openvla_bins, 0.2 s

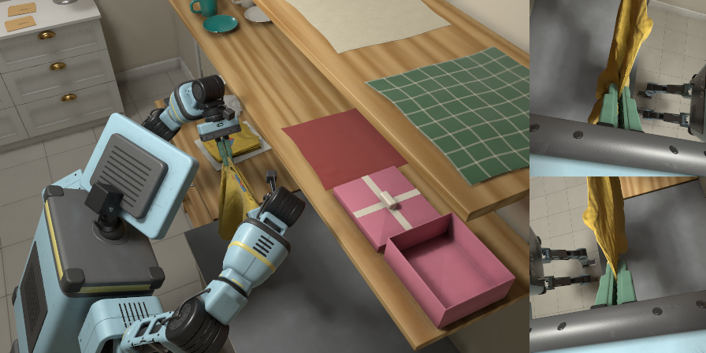R -3 109 1299, -22 21 95, 91 -30 28, 3. L -104 -44 1455, 25 95 20, -92 30 -27, 4. Base. Camera 1449, -2 -71 -71

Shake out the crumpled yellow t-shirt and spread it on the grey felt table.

128 128 128 128 128 128 1 128 128 128 128 128 128 1 128 128 128
